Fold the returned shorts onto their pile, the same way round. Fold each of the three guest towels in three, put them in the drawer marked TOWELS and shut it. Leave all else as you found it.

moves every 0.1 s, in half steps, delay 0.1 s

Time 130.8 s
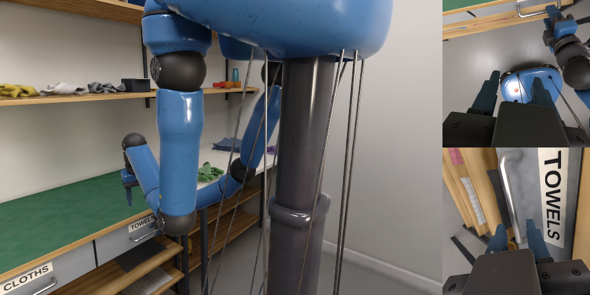C515 R424674520445570544445429544032e522586483 L426613472492598519587497549050e474589403

R487518513
R483520514
R484520513
R490512507
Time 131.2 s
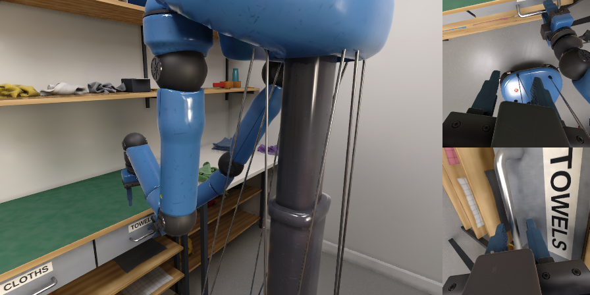C515 R421678523444570544445429544032e511581485 L426613472492598519587497549050e474589403

hold
hold
hold
hold
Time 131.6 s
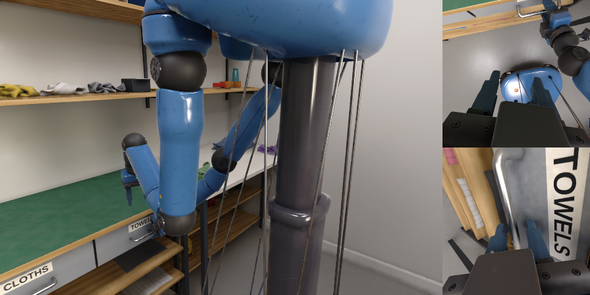C515 R420679524445571544445429544032e504578487 L426613472492598519587497549050e474589403

hold
R500500500500500500468
hold
hold
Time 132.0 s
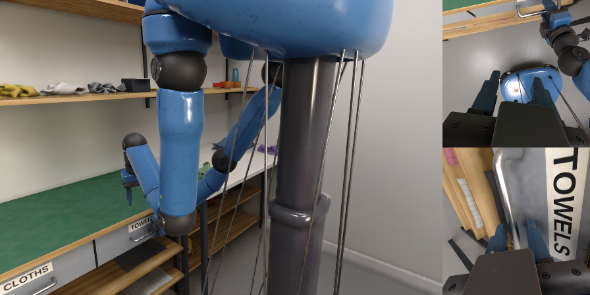C515 R420679524445570544445429544031e505578487 L426613472492598519587497549050e474589403

hold
hold
R500498500500500500500
hold
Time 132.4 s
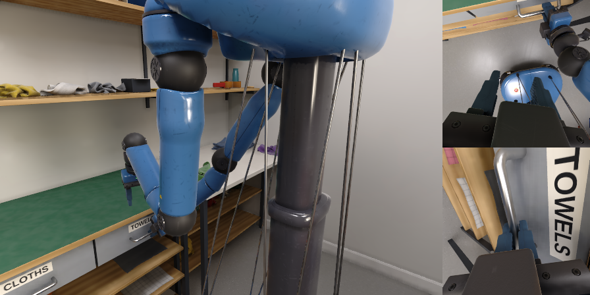C515 R420679524445571544445429544012e505578487 L426613472492598519587497549050e474589403

hold
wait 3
R500496500
hold
hold
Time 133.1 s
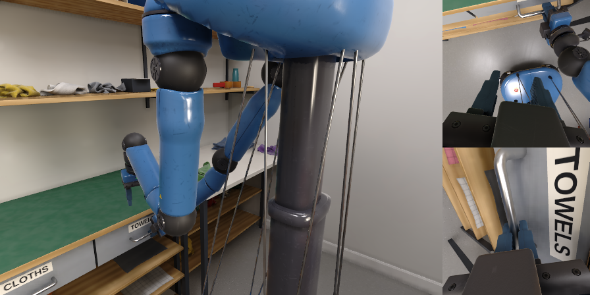C515 R420679524445571544445429544012e505578487 L426613472493598519587497549050e474589403

hold
R504496495
R509496492
R514496489499500498500
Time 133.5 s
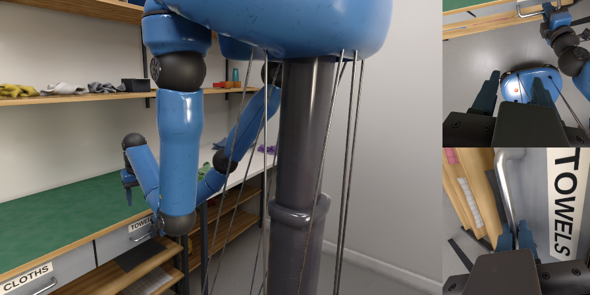C515 R420679524445571544444429544012e506579487 L425614472493598519587497549050e474589403

R518496484
R520496482
R520496482
R518496484
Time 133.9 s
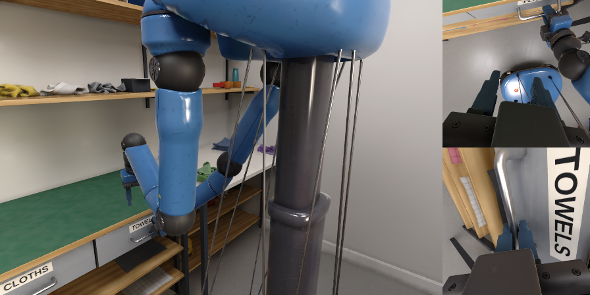C515 R422679522445571544444430544012e510581485 L425614472493598518587497549050e474589403

R518496484497500499500
R525496479
R531496475497500499500
R534498471496500498500
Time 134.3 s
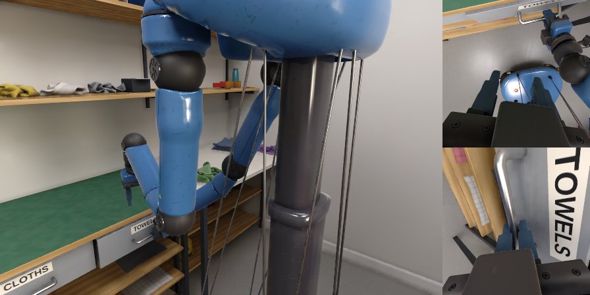C515 R425679520446572543443431545012e516583484 L425614472493598518587497549050e474589403

R534498471496500498500
R534498471496500498500
R533498474495500496500
R533498474495500496500
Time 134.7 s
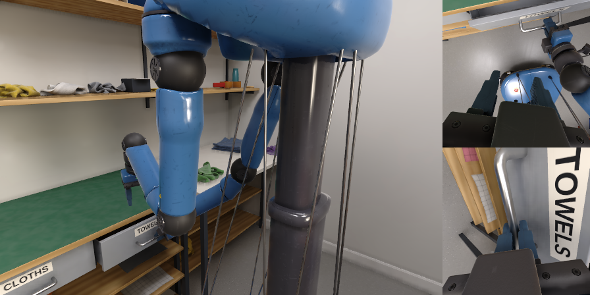C515 R430679516447574542442432546012e523586481 L425614472493598518587497549050e474589403

R535498473
R535498470496500498500
R534498471495500496500
R535498473495500496500
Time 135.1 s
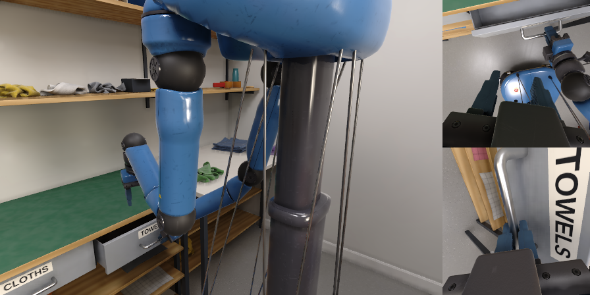C515 R436680512449576541441434547012e530588480 L425614472493598518587497549050e474589403

R535498473495500496500
R535498473
R535498473495500496500
R535498473495500496500
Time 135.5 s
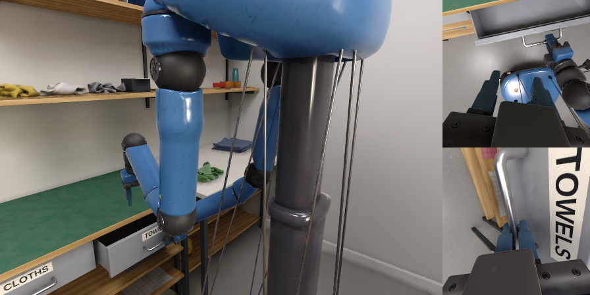C515 R441680507451577540439437548012e536589479 L425614472493598518587497549050e474589403

R535498473495500496500
R535498473494500494500
R533498474494500494500
R533498474494500494500
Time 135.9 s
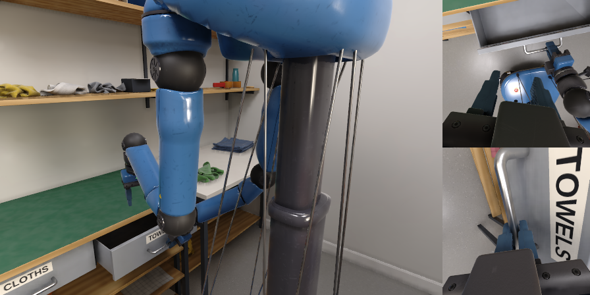C515 R446680503453580538437440550012e541590478 L425614472493598518587497549050e474589403

R535498473494500494500
R535498473494500494500
R535498473494500494500
R535498473494500494500
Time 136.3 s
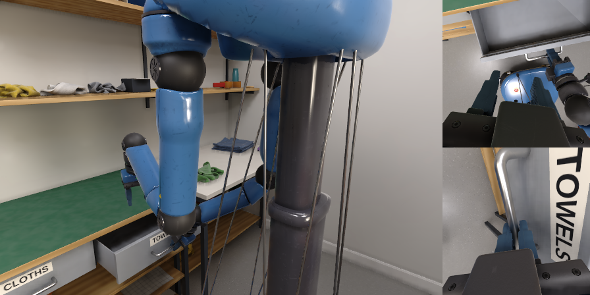C515 R452680499456583535435444551012e546590478 L425614472493598518587497549050e474589403

R535498473494500494500
R535498473494500494500
R531498475494500494500
R523498480
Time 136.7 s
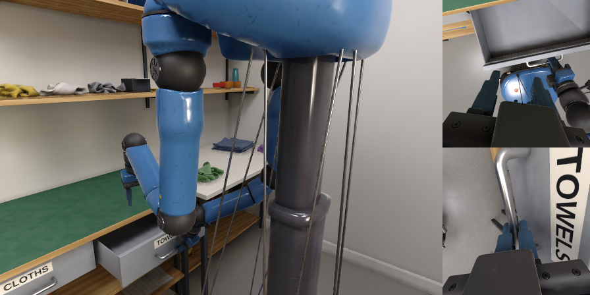C515 R457680494459585533433448553012e550590478 L425614472493598518587497549050e474589403

hold
hold
hold
R511498491
R514498489
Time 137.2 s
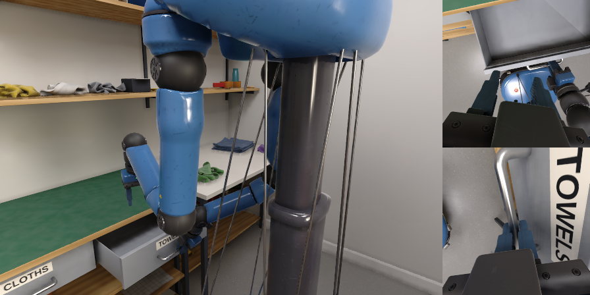C515 R459680493461586532432449553012e552590478 L426614472493598518587497549050e474589403

R517498486496500498500
R519498485
R519498485496500498500
R519498485
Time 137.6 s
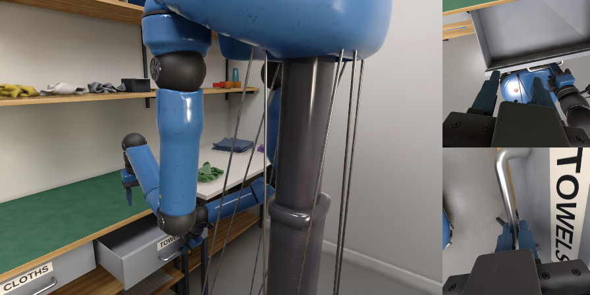C515 R460680492461587531432450554012e553590478 L425614472493598518587497549050e474589403

R519498485496500498500
R521498484
R521498484496500498500
R519498485
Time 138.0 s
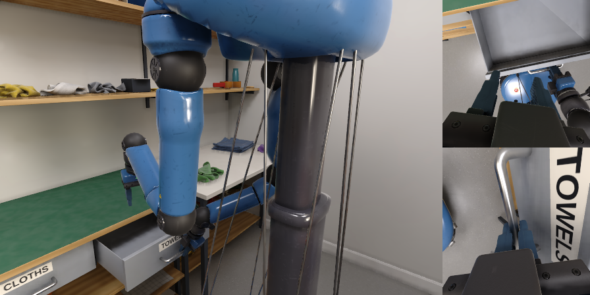C515 R463680490462587531431451554012e554590478 L425614472493598518587497549050e474589403

R519498485496500498500
R519498485
R519498485496500498500
R519498485
